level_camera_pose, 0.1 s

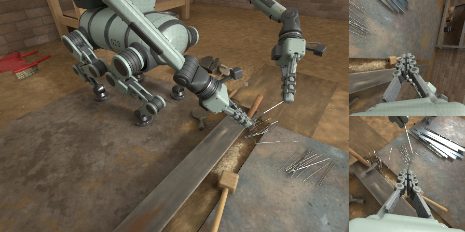R 201 394 462, 73 69 1, -9 11 -99, 1. L 316 326 487, -16 64 -75, -6 -77 -64, 1. Camera 644, -2 62 78, 100 2 0
R550598366573569501491511401001 L579581372484564425494423436001

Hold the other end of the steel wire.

R550599366573569501491511401014 L579581372484563424495423437000
